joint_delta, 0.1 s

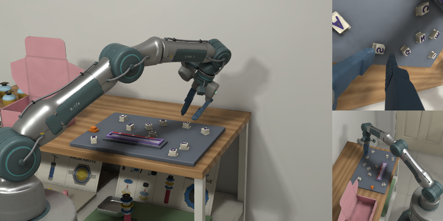R joints 43 56 44 22 94 -34, 593 -392 70, 7 44 -90, 15 88 44, 28. Torso joints 68. Base. Camera -1210 -671 739, 92 18 -34, 18 -98 -2

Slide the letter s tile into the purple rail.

R499500507500493498500 B500500500
